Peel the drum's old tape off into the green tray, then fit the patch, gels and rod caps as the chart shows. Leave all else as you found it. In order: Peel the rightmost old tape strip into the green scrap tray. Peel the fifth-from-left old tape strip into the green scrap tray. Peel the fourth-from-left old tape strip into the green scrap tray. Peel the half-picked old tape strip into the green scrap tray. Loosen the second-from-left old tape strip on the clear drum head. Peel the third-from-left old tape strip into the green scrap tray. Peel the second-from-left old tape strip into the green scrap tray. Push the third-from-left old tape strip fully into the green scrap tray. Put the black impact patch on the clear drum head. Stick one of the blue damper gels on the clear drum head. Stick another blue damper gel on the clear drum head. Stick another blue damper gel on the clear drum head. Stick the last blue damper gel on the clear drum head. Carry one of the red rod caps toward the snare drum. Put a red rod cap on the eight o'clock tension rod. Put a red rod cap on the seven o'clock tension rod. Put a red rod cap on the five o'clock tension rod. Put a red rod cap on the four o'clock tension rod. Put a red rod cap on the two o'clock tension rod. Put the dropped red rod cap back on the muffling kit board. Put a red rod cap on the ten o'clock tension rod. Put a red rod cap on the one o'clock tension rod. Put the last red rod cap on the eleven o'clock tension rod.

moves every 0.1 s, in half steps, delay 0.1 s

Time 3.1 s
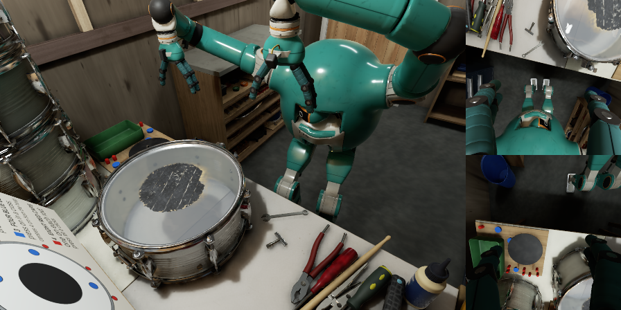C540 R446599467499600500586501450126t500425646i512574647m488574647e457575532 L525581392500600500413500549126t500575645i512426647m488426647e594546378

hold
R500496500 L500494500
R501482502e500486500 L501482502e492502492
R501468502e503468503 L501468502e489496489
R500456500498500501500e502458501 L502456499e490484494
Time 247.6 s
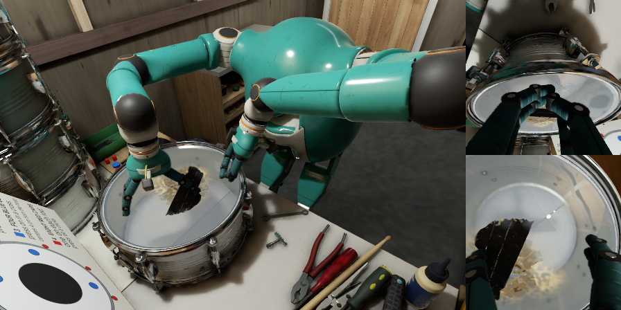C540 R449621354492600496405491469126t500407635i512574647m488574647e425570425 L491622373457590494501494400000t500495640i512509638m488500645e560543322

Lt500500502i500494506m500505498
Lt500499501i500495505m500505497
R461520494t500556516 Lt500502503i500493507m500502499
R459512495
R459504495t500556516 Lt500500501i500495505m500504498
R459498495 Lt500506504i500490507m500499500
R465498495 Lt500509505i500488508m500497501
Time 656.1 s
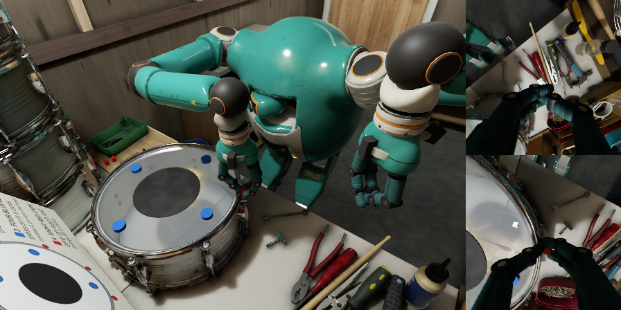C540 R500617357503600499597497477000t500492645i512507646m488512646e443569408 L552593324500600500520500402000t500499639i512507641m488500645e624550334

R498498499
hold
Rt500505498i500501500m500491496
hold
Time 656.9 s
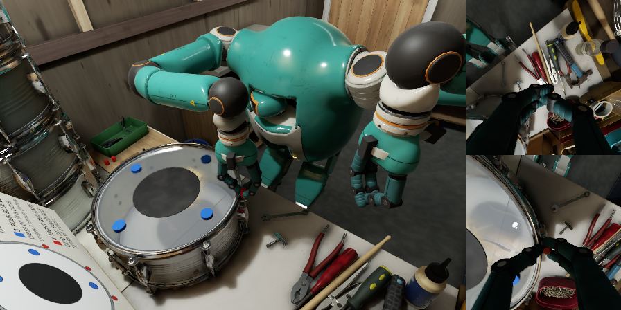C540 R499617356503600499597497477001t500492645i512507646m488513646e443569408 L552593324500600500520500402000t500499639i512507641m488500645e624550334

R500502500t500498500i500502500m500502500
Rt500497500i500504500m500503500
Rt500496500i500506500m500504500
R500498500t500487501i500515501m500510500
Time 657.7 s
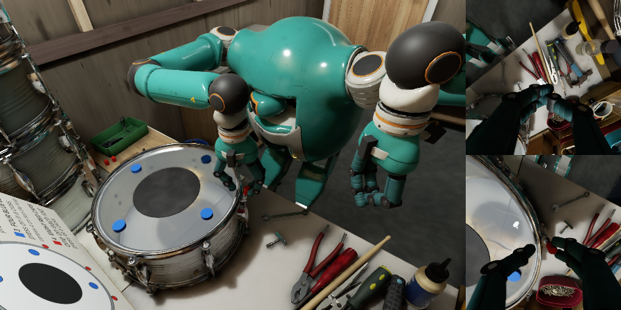C540 R499615356502600500597498477029t500478646i512523646m488526646e444567408 L552593324500600500520500402000t500499639i512507641m488500645e624550334

R531492492501500502500i500498500m500497501
R528500490i500494500m500493500
R517508493m500493500
R506512498m500495500
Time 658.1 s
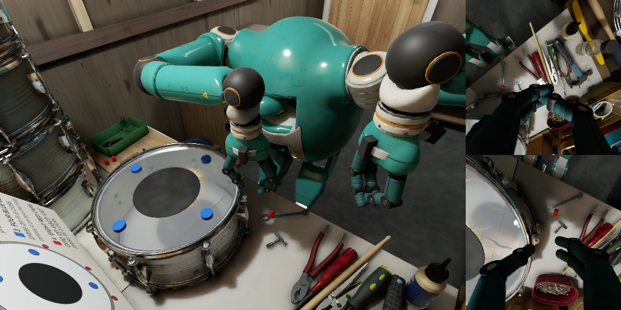C540 R505613355500600500597500477030t500478645i512525647m488526647e449565404 L552593324500600500520500402000t500499639i512507641m488500645e624550334

R500514500
R500514500
R500510500
hold
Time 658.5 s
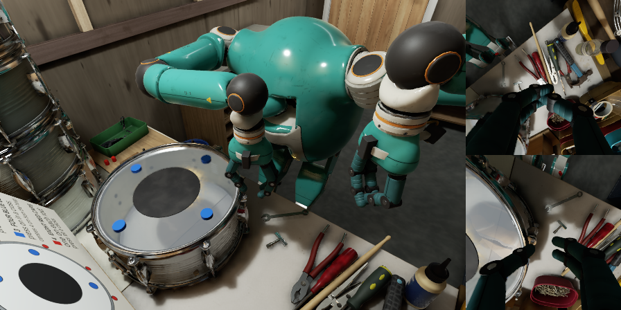C540 R506616354500600500597500477026t500478646i512521647m488521647e449567404 L552593324500600500520500402000t500499639i512507641m488500645e624550334

hold
hold
hold
hold
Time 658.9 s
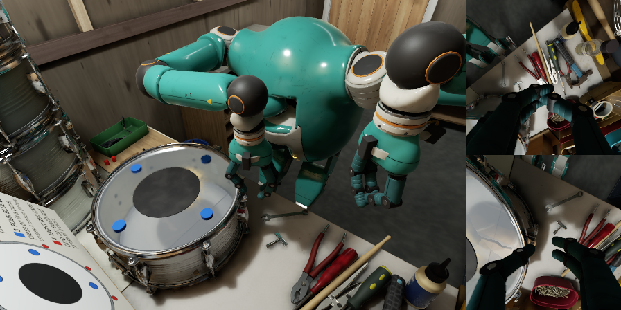C540 R506616354500600500597500477026t500478646i512521647m488521647e449567404 L552593324500600500520500402000t500499639i512507641m488500645e624550334

hold
hold
R500502500
R500504500
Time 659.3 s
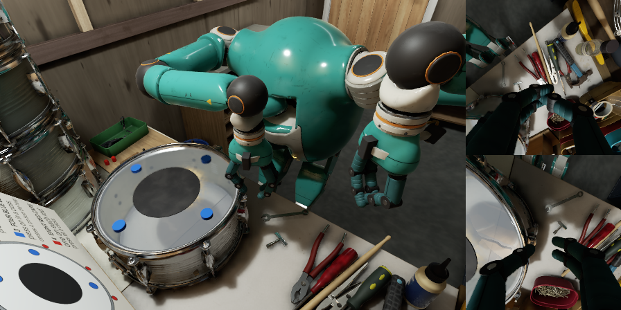C540 R506616354500600500597500477026t500478646i512521647m488521647e449567404 L552593324500600500520500402000t500499639i512507641m488500645e624550334

R500506500
hold
R500504500
R500504500
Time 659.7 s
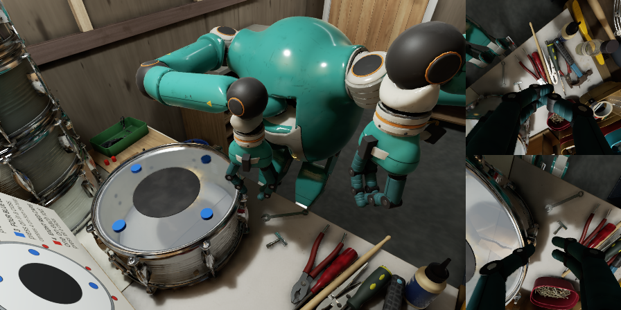C540 R506617354500600500597500477026t500478646i512521647m488521647e449568404 L552593324500600500520500402000t500499639i512507641m488500645e624550334

R500506500
R500506500
hold
Rt500499500
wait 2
Rt500499501
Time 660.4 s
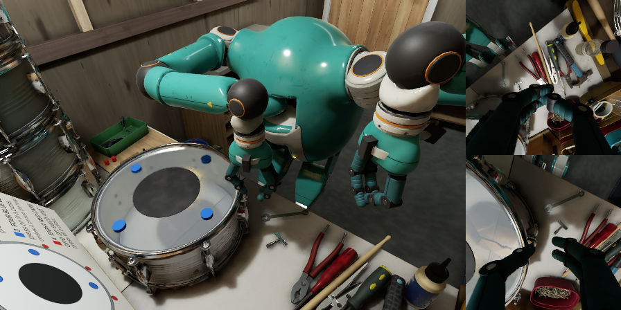C540 R506617354500600500597500477026t500478645i512521647m488521647e449568404 L552593325500600500520500402000t500499639i512507641m488500645e624550334

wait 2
R500488500
R499468502
R483448513
R462444527500498500500
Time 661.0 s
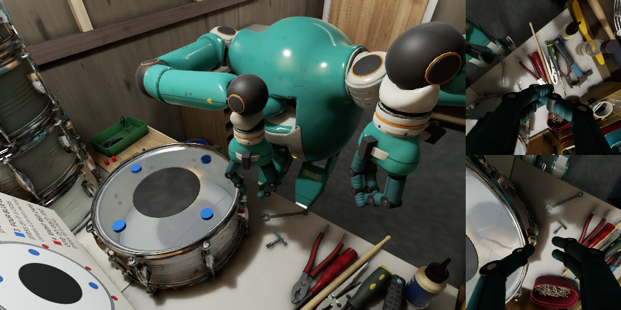C540 R506614354500600500597500477027t500477646i512521647m488521647e449566404 L552593324500600500520500402000t500499639i512507641m488500645e624551334

R430464548500496500500e434480547
R404490566500496500500e411488570
R392502573500496500500e406484588
R392504575500496500500e412488597
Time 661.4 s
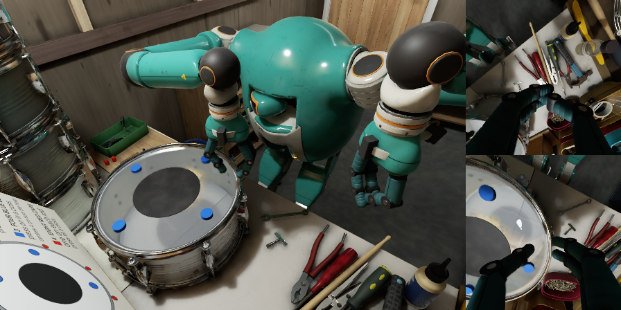C540 R491606364500600499598500479027t500477646i512521647m488521647e436562414 L552593324499600500520500402000t500499639i512507641m488500645e625550334

R394504575502496499500e420500603
R394504575502494499500e432508606
R394504573e443502611
R394506573501496502500
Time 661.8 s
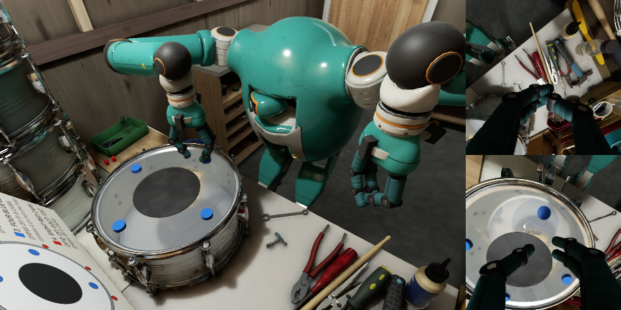C540 R468607381501600499598499482027t500477646i512521647m488521647e418561437 L552593324499600500520500402000t500499639i512507641m488500645e625550334

R394502573501496502500
R394504575502496501500
R394504575502494501500
R394504573
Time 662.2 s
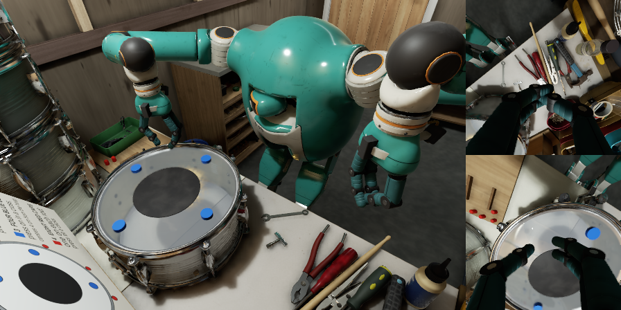C540 R444608397500600499599500485027t500477646i512521647m488521647e410562464 L552593324499600500520500402000t500499639i512507641m488500645e625550334

R395502572500496500500
R395502572500496500500
R394504575501494502500e520478594
R392502573e522478581
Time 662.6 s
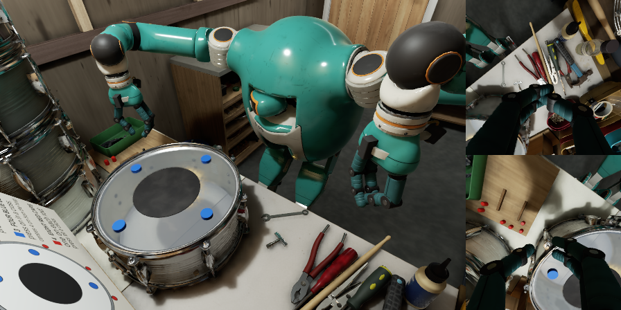C540 R418609416501600500599499489027t500477646i512521647m488521647e412558493 L552593324499600500520500402000t500499639i512507641m488500645e625550334

R394502573501496502500
R395506572501494502500
R396526568
R401546556501496502500
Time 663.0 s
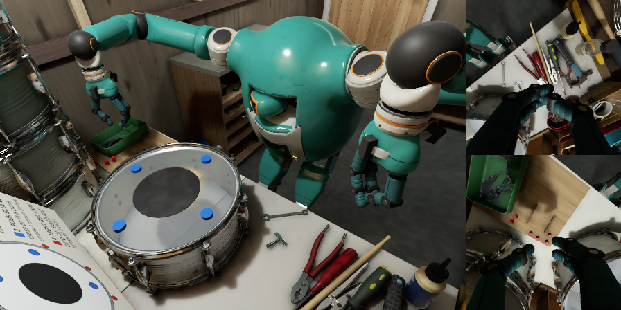C540 R398610430501600500600499492027t500477646i512521647m488521647e416556503 L552593324499600500520500402000t500499639i512507641m488500645e625550334

R417578537
R437600519
R458606507
R475598501
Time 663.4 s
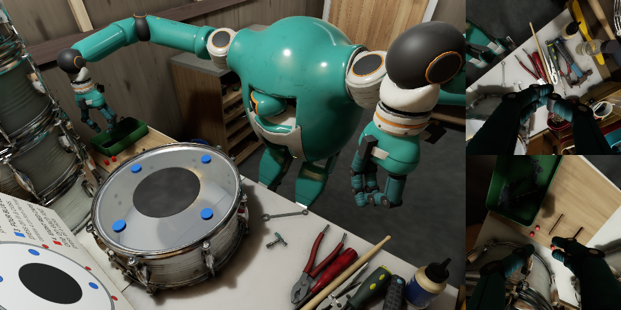C540 R379626439501600500600499494027t500477646i512521647m488521647e416560505 L552593324500600500520500402000t500499639i512507641m488500645e625550334

R489576499
R498550499
R500524500
hold
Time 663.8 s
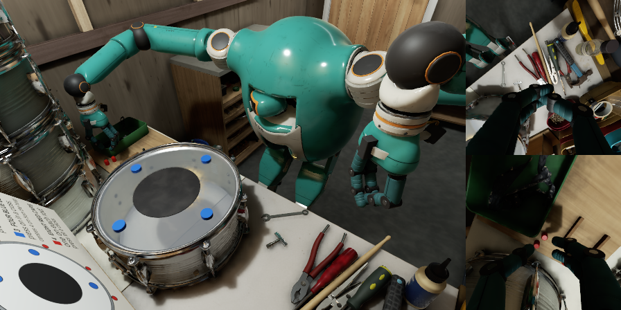C540 R376643439500600500600500494027t500477646i512521647m488521647e414566502 L552593324500600500520500402000t500499639i512507641m488500645e624550334

hold
hold
hold
R500514500
R500526500
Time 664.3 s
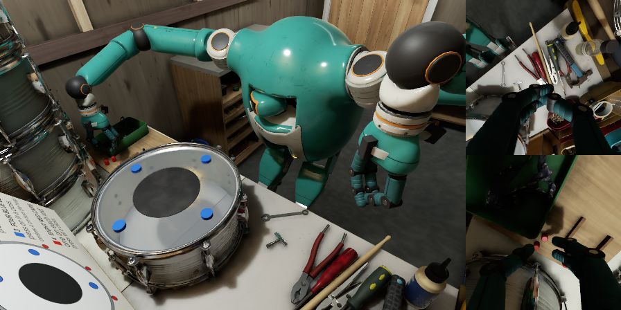C540 R376644439500600500600500494027t500477646i512521647m488521647e414566502 L552593324500600500520500402000t500499639i512507641m488500645e624550334

R498532501
R498530499
R500526500
R500522500
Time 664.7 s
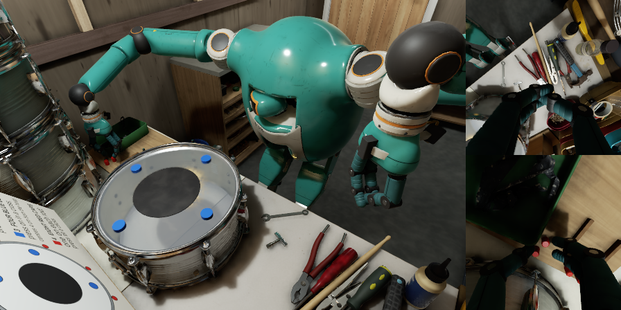C540 R376650439500600500600500494027t500477646i512521647m488521647e413569501 L552593324500600500520500402000t500499639i512507641m488500645e624550334

R500520500
R500520500
R500512500
hold
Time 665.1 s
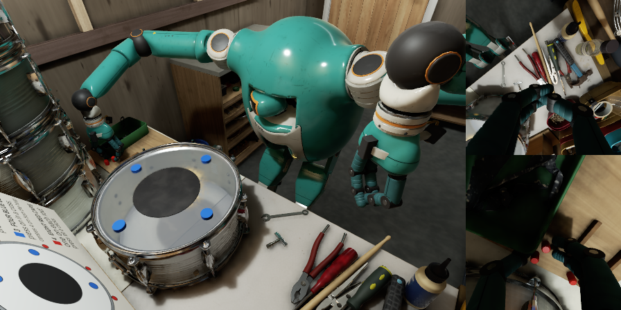C540 R376655439500600500600500494027t500477646i512521647m488521647e413571500 L552593324500600500520500402000t500499639i512507641m488500645e624550334

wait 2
R499500498t500505500i500495500m500496500
Rt500506500m500495500e499494496
R499500498t500506500i500494500m500495500
Rt500506500i500494500m500495500
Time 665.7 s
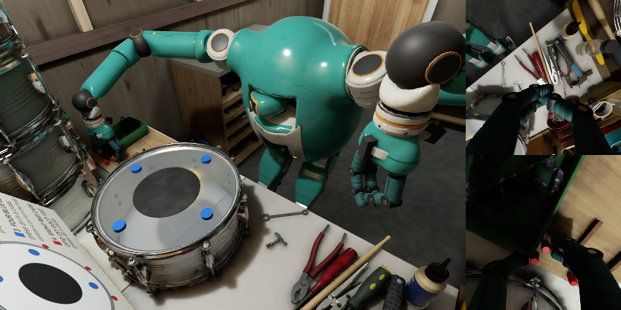C540 R376655439500600500600500494020t500481646i512518647m488518647e413571500 L552593324500600500520500402000t500499639i512507641m488500645e624550334

Rt500506500i500494500m500495500
Rt500506500i500494500m500495500
Rt500506500i500494500m500495500
Rt500501500i500494500m500498500
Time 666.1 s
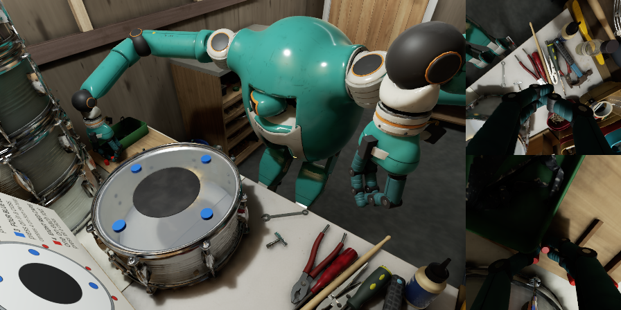C540 R376655439500600500600500494008t500487646i512512647m488513647e413571500 L552593324500600500520500402000t500499639i512507641m488500645e624550334

Ri500493499m500500499
Rt500506497i500497498m500496498
Rt500511495i500495497m500494497
Rt500512495m500493498
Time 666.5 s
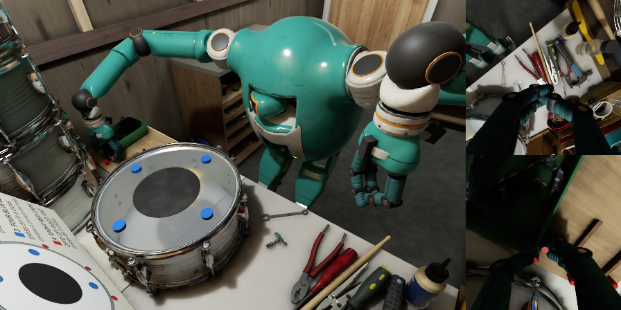C540 R376655439500600500600500494006t500488646i512508648m488512647e413571500 L552593324500600500520500402000t500499639i512507641m488500645e624550334

Rt500510496i500494497
Ri500493497
hold
hold
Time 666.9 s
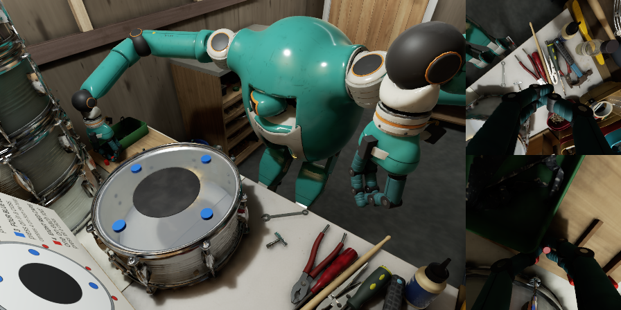C540 R376655439500600500600500494003t500491645i512509647m488511647e413571500 L552593324500600500520500402000t500499639i512507641m488500645e624550334

Rm500493497
Rt500509496
R502488499
R502472499i500492497
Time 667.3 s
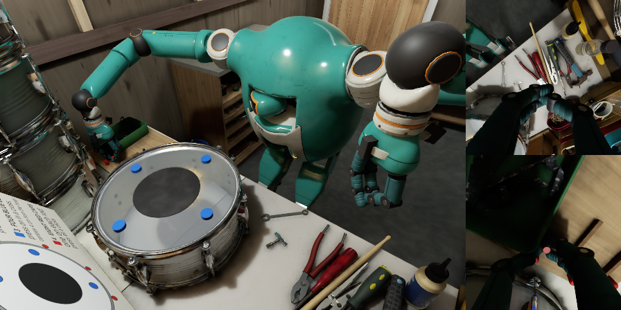C540 R376655439500600500600500494003t500491645i512509647m488511646e413571500 L552593324500600500520500402000t500499639i512507641m488500645e624550334

R502446499t500510496
R506420498
R516396498m500492498
R529384498m500492497
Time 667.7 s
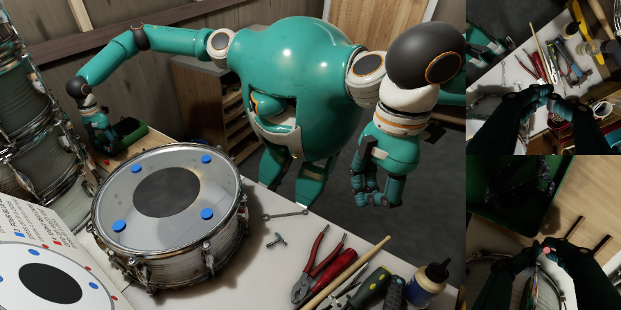C540 R377641439500600500600500494002t500491645i512509647m488511646e414566502 L552593324500600500520500402000t500499639i512507641m488500645e624550334

R542382493t500511495i500491496
R554388485
R570412468m500491497
R589446446501502498500
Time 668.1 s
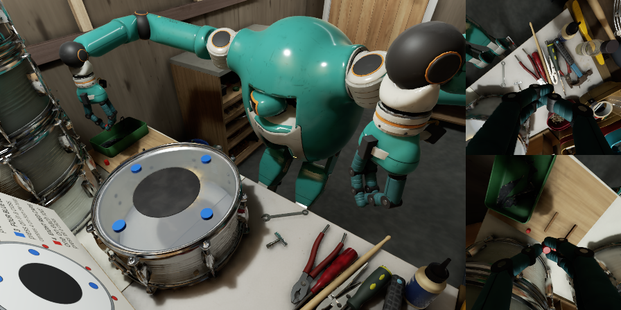C540 R387615436499600500600501494002t500491645i512509647m488511647e417558506 L552593324500600500520500402000t500499639i512507641m488500645e624550334

R601474431e484502457
R602492424499502498500e480508443
R604500424499504498500
R605502423
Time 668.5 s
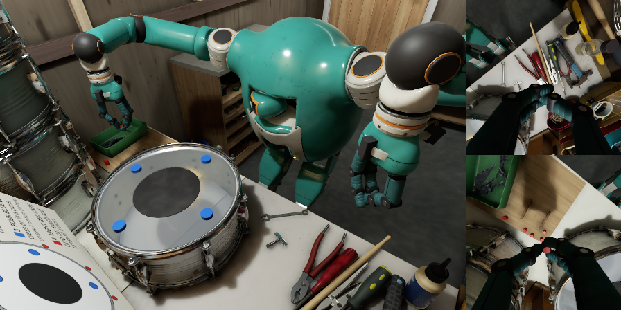C540 R409610421500600500600500492002t500491645i512509647m488511647e414558498 L552593324500600500520500402000t500499639i512507641m488500645e624551334

R604502424499502498500
R603502422499502498500
R603502422
R604502424500504500500e504510387
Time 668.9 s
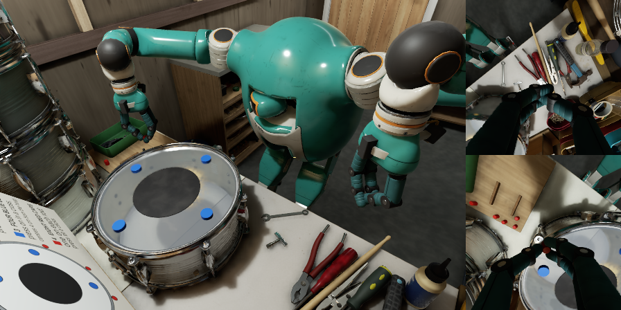C540 R432610404500600500600500491002t500491645i512509647m488511647e409563478 L552593324500600500520500402000t500499639i512507641m488500645e624551334

R604502424e514506384
R604500424499502498500e525508381
R604502424499502498500e535506385
R604500424499502498500e545502386
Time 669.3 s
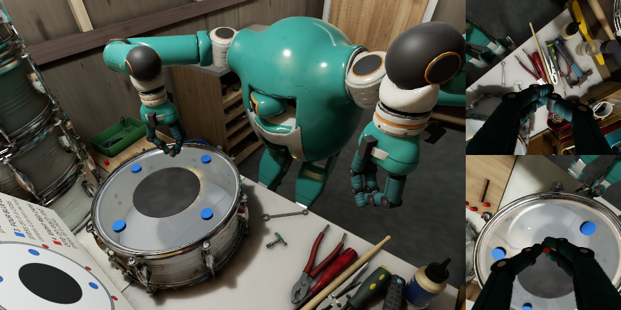C540 R454611387500600500599500489002t500491645i512509647m488511647e412565452 L552593324500600500520500402000t500499639i512507641m488500645e624551334

R604502424499502498500e557498389
R604502424
R605498421498502499500
R605502423499504498500
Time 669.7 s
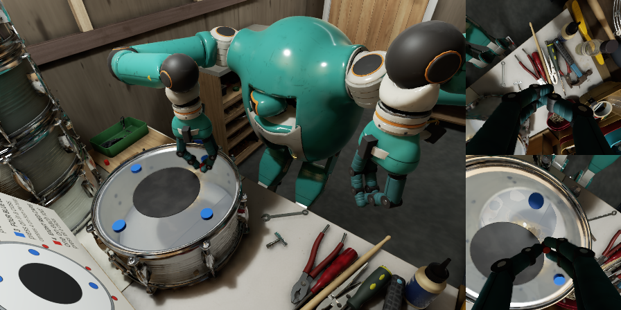C540 R480611368500600501599500487002t500491645i512509647m488511647e428565422 L552593324500600500520500402000t500499639i512507641m488500645e624550334

R597502430
R584506437498502501500
R565512451
R545514469
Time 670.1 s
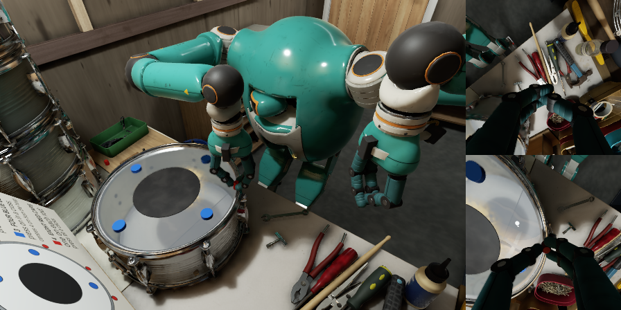C540 R499612354500600501599500485002t500491645i512509647m488511647e446565406 L552593324500600500520500402000t500499639i512507641m488500645e624550334

R524512483
R509506493
hold
hold
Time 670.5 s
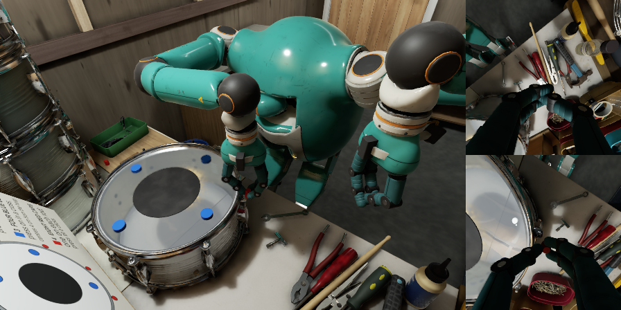C540 R502614352500600500599500485002t500491645i512509647m488511647e449566404 L552593324500600500520500402000t500499639i512507641m488500645e624550334

R496502507497500497500
R491504513496500493500e473502516
R486504516495500491500
R488504516497500490500
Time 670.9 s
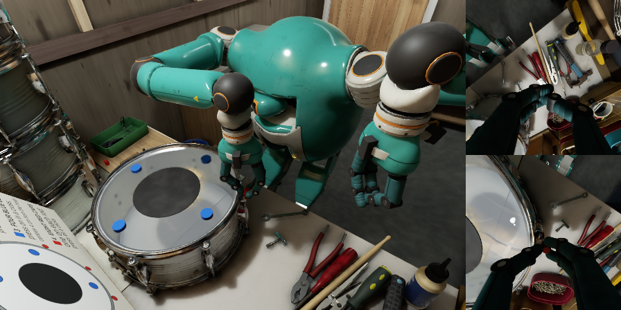C540 R500615354504600497599496485002t500491645i512509647m488511647e444566407 L552593324500600500520500402000t500499639i512507641m488500645e624550334

R492506510498500494500
R497508505
R498506501
R500506500
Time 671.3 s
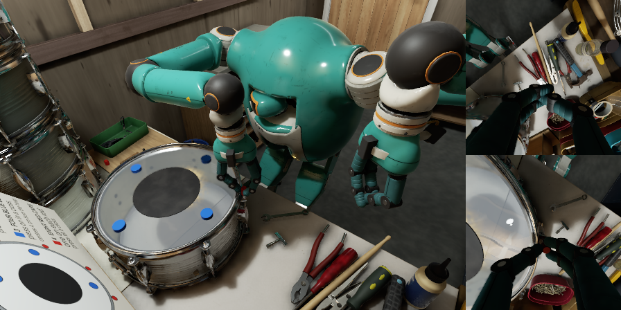C540 R500616356507600497599493486002t500491645i512509647m488511647e441568409 L552593324500600500520500402000t500499639i512507641m488500645e624550334

R500506500
R500506500
R500504500
hold
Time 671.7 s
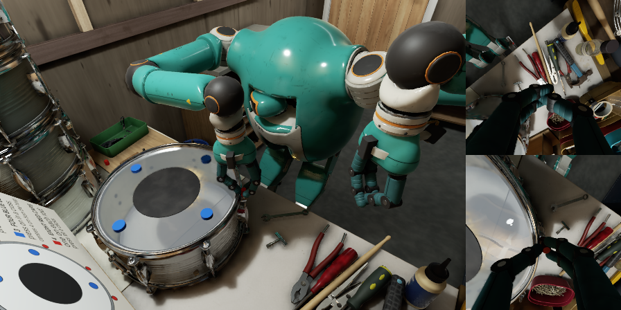C540 R499617356507600497599493485002t500491645i512509647m488511647e441569409 L552593324500600500520500402000t500499639i512507641m488500645e624550334

hold
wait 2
R500502500t500514493i500489495m500489495
R500504500t500518491i500486494m500486494
Rt500511494i500492496m500492496
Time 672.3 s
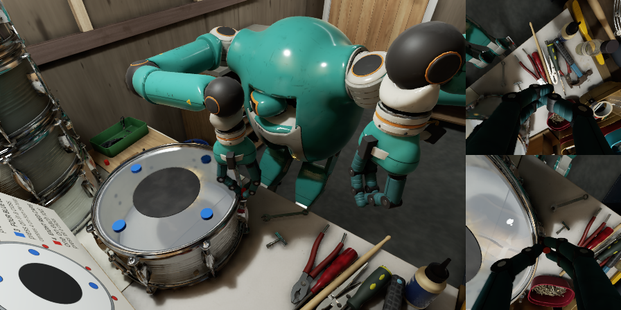C540 R499617356507600497599493485001t500491645i512509647m488511647e441569409 L552593324500600500520500402000t500499639i512507641m488500645e624550334

Rt500497499i500503499m500502499
Rt500488501i500511500m500509500
Rt500486501i500512500m500510500
Rt500485502i500512501m500510501
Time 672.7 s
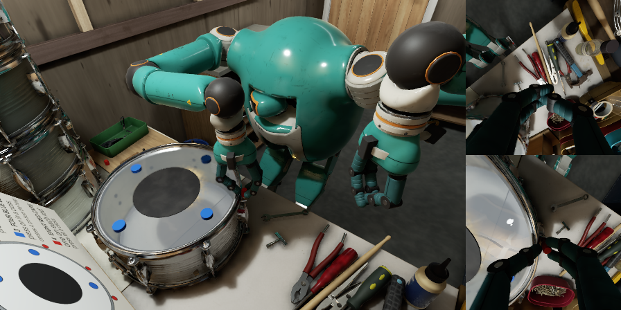C540 R500617356507600497599493486011t500487644i512514646m488515646e441569409 L552593324500600500520500402000t500499639i512507641m488500645e624550334

Rt500492500i500506500m500505500
Rt500499500i500501500m500501500
hold
hold
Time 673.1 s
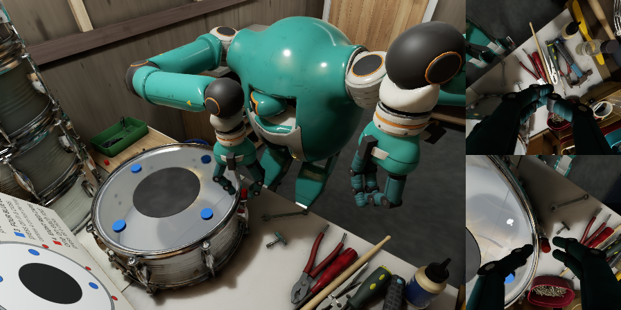C540 R499618356507600497599493486028t500476645i512522646m488522647e441569409 L552593324500600500520500402000t500499639i512507641m488500645e624550334

R500498500
R500488500501500504500
R504478499504500507500
R515476496505500509500
R526480495505500509500
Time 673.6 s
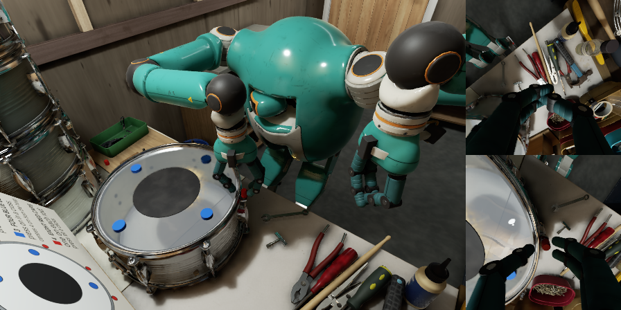C540 R500615356503600499599497485027t500478645i512521646m488521647e444566407 L552593324500600500520500402000t500499639i512507641m488500645e624550334

R529490494
R529500494
R519508495
R506512498
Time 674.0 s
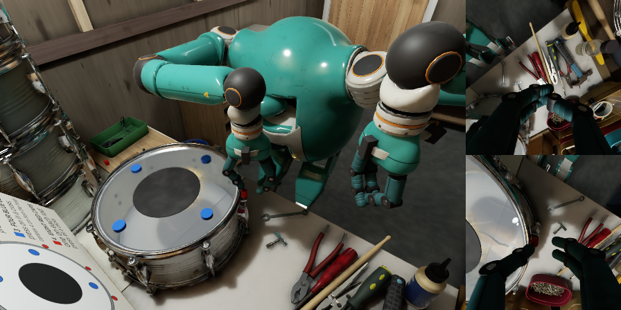C540 R505613355500600500599500485027t500478645i512521646m488521647e449564404 L552593324500600500520500402000t500499639i512507641m488500645e624550334

R500514500
R500514500
R500514500
hold
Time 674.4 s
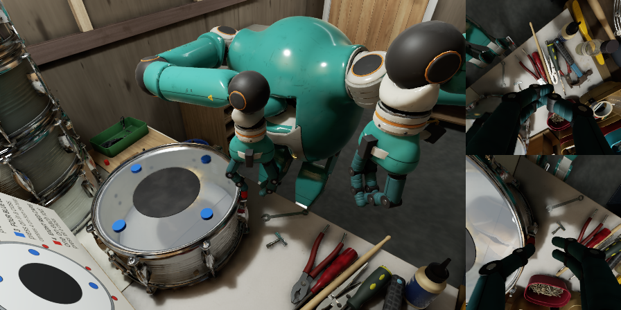C540 R506614354500600500599500485026t500478645i512521646m488521647e450565404 L552593325500600500520500402000t500499639i512507641m488500645e624550334

hold
hold
R502494499
R497476503t500498502
R476460517499496498500t500499501
